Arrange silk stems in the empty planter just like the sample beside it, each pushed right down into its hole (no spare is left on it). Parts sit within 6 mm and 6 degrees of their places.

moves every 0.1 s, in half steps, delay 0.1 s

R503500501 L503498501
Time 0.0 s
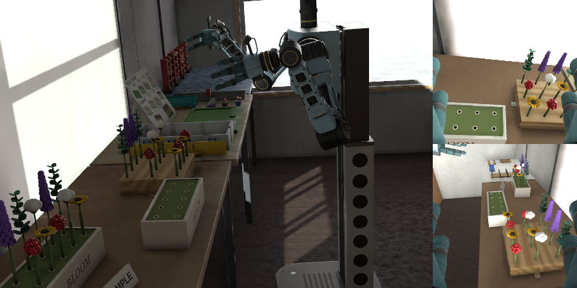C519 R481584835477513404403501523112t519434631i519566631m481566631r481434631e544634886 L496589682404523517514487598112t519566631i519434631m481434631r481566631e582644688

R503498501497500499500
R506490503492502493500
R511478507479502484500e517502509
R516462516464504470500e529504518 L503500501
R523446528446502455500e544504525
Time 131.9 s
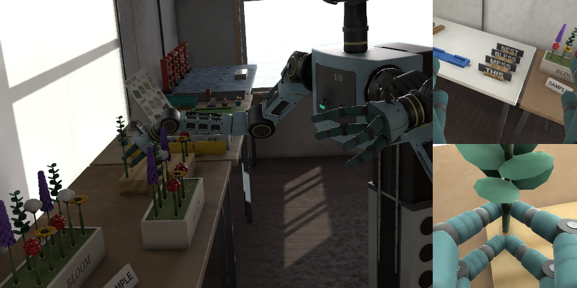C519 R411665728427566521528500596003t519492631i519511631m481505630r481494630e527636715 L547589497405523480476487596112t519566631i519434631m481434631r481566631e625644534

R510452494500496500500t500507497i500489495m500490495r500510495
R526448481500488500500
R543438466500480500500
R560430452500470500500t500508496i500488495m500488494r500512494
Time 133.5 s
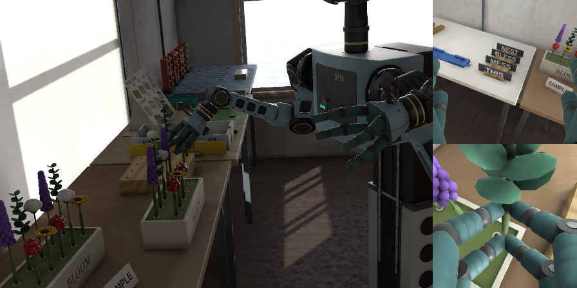C519 R455651694430566471461500592002t519493630i519511630m481505630r481495630e564640725 L547589497405523480476487596112t519566631i519434631m481434631r481566631e625644534

Rt499506497i500489495m500490495r500510495
R502504499500498500500
hold
hold
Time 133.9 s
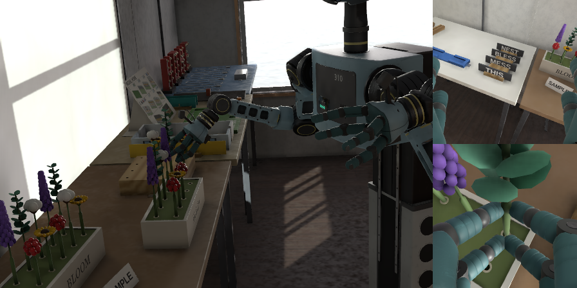C519 R455654692431565470460500592003t518492630i519511630m481505630r481494630e565640724 L547589497405523480476487596112t519566631i519434631m481434631r481566631e625644534

hold
hold
R501500502
R499500503
hold
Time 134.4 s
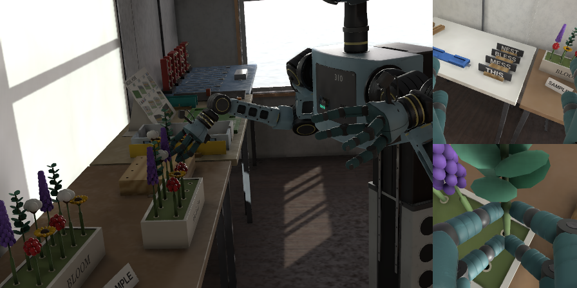C519 R455654692431566470460500591003t518492630i519511630m481505630r481494630e565640724 L547589497405523480476487596112t519566631i519434631m481434631r481566631e625644534

hold
hold
R502504496
R501506495
R501508495
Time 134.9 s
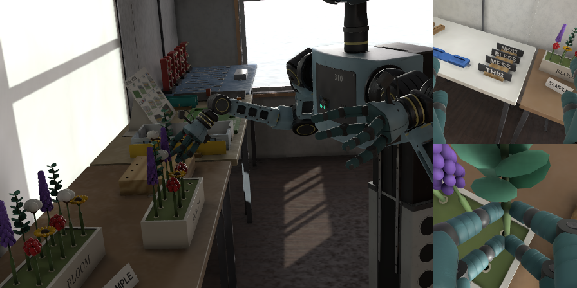C519 R455655692431566470460500591003t518492630i519511630m481505630r481494630e565640724 L547589497405523480476487596112t519566631i519434631m481434631r481566631e625644534

R501508497
R502510499
R502512499
R503514501
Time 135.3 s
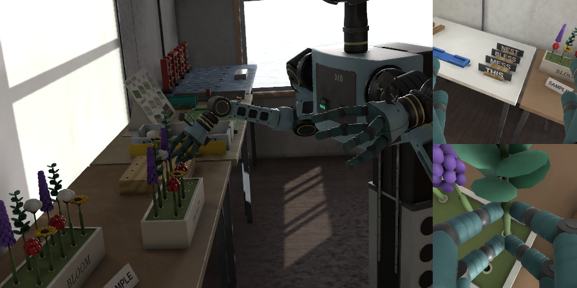C519 R455657692431566470460500591003t518492630i519511630m481505630r481494630e565641723 L547589497405523480476487596112t519566631i519434631m481434631r481566631e625644534

R501514502
R501510502t501507497i499489495
Ri499489495
Rt500509497i499487495m500487494r500513494
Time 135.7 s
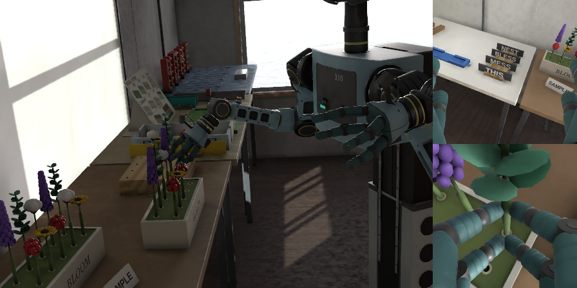C519 R455658692431565470459500591003t519492630i519511630m481505630r481494630e566641723 L547589497405523480476487596112t519566631i519434631m481434631r481566631e625644534

Rt500510496i499484493m500485492r500516492
Rt500512494i499482491m500482490r500518490
Rt500516492i499476487m500477486r500524486
R498510501t500524486i499465476m500466474r500534474
R498516501t499526483i499461471m500463469r500537469
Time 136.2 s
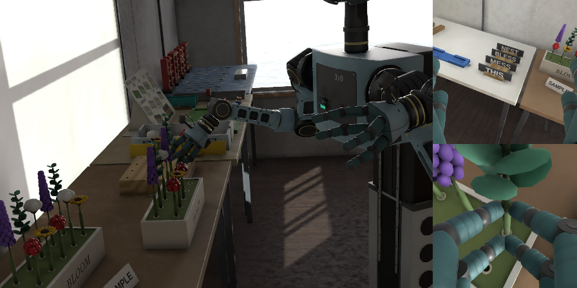C519 R455658692431565470459500591002t519493630i519511630m481505630r481495630e566641723 L547589497405523480476487596112t519566631i519434631m481434631r481566631e625644534

R498524501i499461471
R498530501i499462471
R497536502i499462471
R497540502i499462470
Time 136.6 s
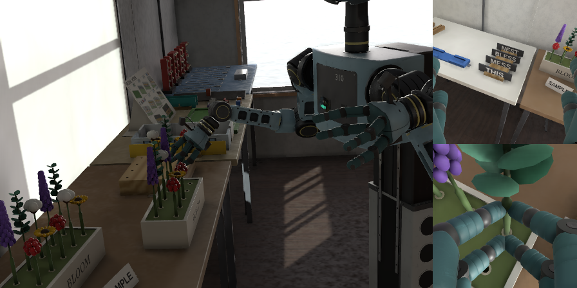C519 R455662692430565470459500591000t519497628i519506628m481505630r481495630e566642722 L548589497405523480476487596112t519566631i519434631m481434631r481566631e625644534

R498532504t500521486i500467475m500463469
R501530502t500518489i500472480m500467475r500532475
R503530501t500497502i500501501m500497499r500503499
R502528499t500501500i500493497m500489495r500510495
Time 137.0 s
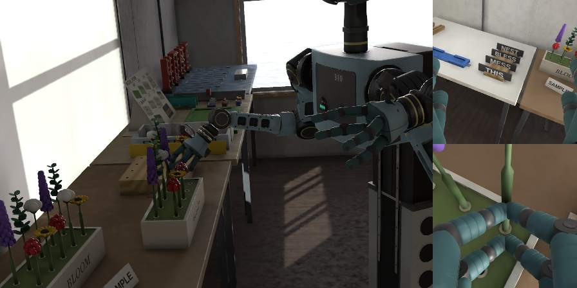C519 R454667692431565469459500591000t518497628i519506629m481505630r481495630e567642721 L547589497405523480476487596112t519566631i519434631m481434631r481566631e625644534

R500520500t500507497i500485493m500482490r500518490
Rt500510495i500483491m500480488r500520489
Rt500507496i500487494m500483491r500516491
Rt500503499i500494498m500490496r500510496
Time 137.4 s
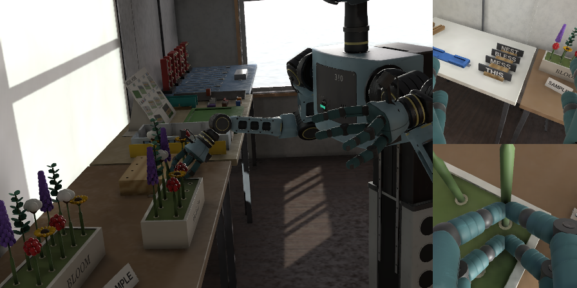C519 R455671692431565470460500591000t518495629i519506629m481505630r481494630e568643720 L547589497405523480476487596112t519566631i519434631m481434631r481566631e625644534

Rt500501500i500497499m500493497r500507497
R500498500
R509484504501500495500t500498500i500500499m500497498r500503498
R518468508505500488500t500492501i500507501m500506500r500494500
